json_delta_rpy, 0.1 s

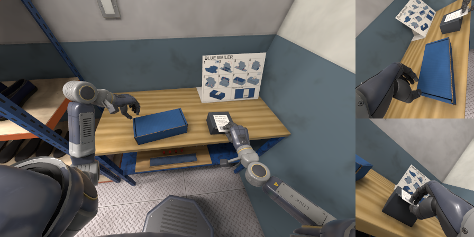R 494 -172 81, 71 17 -68, 66 16 73, 3, tips 15 37 124, 24 54 125, 6 57 125, -10 40 61, -21 40 55. L 455 293 153, 4 -1 -100, -89 46 -4, 21, tips 15 -29 125, 21 -65 125, 4 -65 125, -13 -66 122, -28 -68 109. Base. Camera 108 13 589, 63 11 -77, 17 -99 0

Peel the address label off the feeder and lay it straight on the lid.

{"right": {"position": {"x": -0.5, "y": 0.0, "z": 1.6}, "grip": 0.00, "ring": {"ring_x": 0.0, "ring_y": 0.0, "ring_z": -0.9}, "little": {"little_x": -0.4, "little_y": -0.2, "little_z": -1.6}}, "left": {"position": {"x": 0.8, "y": 0.1, "z": -0.6}, "rotation": {"roll": 0.0, "pitch": 0.0, "yaw": -0.5}}}
